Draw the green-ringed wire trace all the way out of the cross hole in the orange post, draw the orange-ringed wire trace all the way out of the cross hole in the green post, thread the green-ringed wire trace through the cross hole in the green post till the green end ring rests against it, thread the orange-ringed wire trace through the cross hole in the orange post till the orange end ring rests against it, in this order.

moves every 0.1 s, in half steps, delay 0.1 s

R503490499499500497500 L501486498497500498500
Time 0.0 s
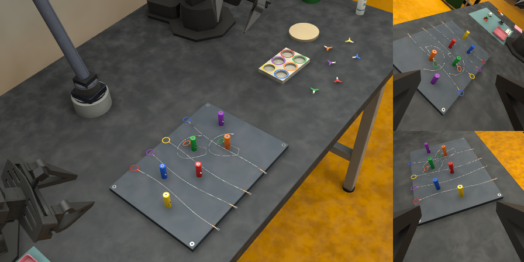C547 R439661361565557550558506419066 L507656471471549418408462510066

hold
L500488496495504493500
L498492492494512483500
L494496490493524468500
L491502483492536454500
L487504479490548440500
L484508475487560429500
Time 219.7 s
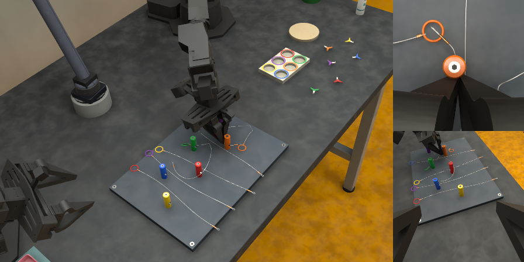C547 R439661361565557550558506419066 L498706426517597481429499430000

hold
hold
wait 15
L511478485493498501526
hold
hold
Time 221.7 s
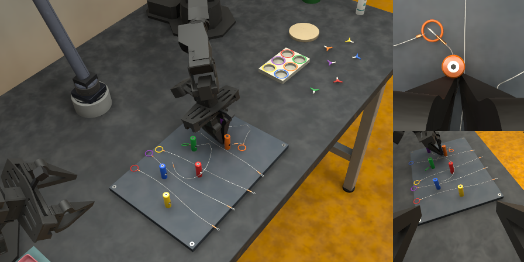C547 R439661361565557550558506419066 L498706426516597481429498430006

hold
L511478485
hold
L506478485495500502500
L507478483499500506500
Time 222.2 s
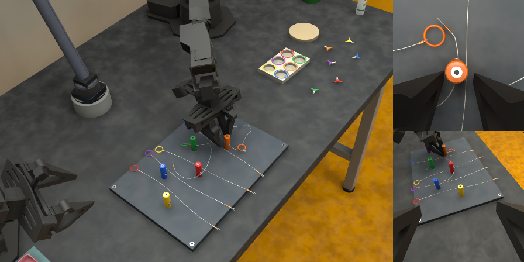C547 R439661361565557550558506419066 L499706425516597481429498429026

L510476483505498516500
L517472482512492527500
L522468481517486535500
L527470481517478539500
L524472481515472538500
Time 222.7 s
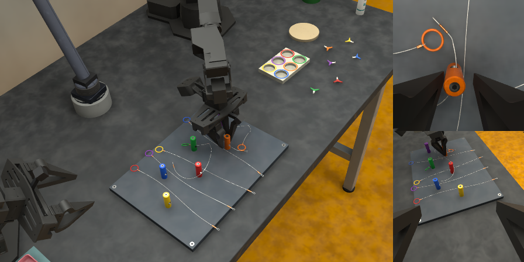C547 R439661361565557550558506419066 L501705424500600492434494425026

L520472481512470536500
L516468484507464532500
L514460487501460523500
L515456490496454516500
L517460491492452509500
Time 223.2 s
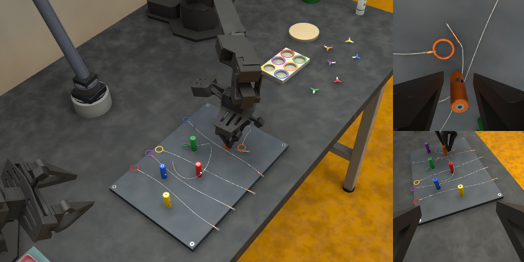C547 R439661361565557550558506419066 L504703423482598498454490412026

L517460491492454507500
L517454491488460505500
L515450490487470502500
hold
hold
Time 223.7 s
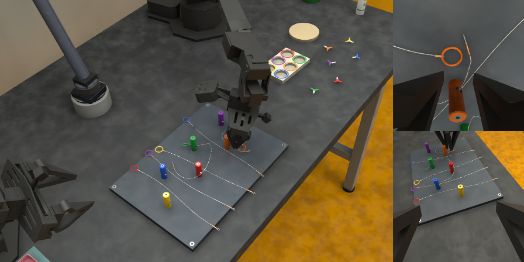C547 R439661361565557550558506419066 L506704423479598493480488403026

L505454491491496500500
hold
hold
L504462484491492495497
L506468478493488492494
L510472474495478484500
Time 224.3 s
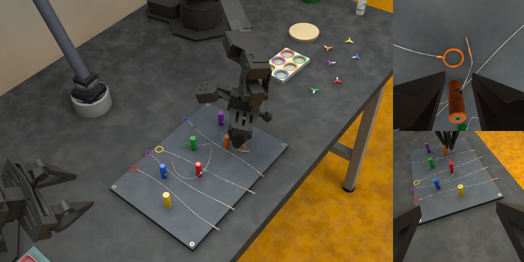C547 R439661361565557550558506419066 L506704423480598492483489402020

L511478472500472479495
L512486475504466477500
L511486476505466475500
L513484477506468478500
L511488481504476481500
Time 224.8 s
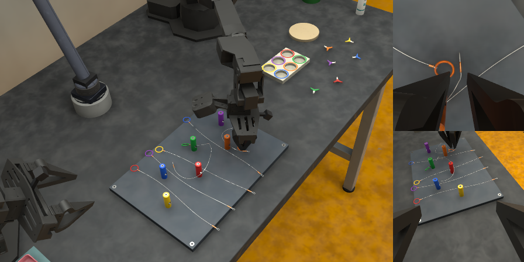C547 R439661361565557550558506419066 L510704420495600494503495400015

L505498487504484489500
L503508495502492492497
L499508497
L497502496
hold
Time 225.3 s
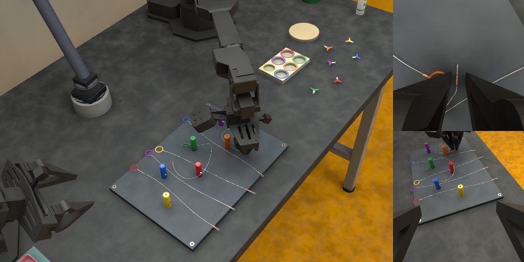C547 R439661361565557550558506419066 L511708419502600499512499401012

L496496500498500499488
hold
hold
hold
hold
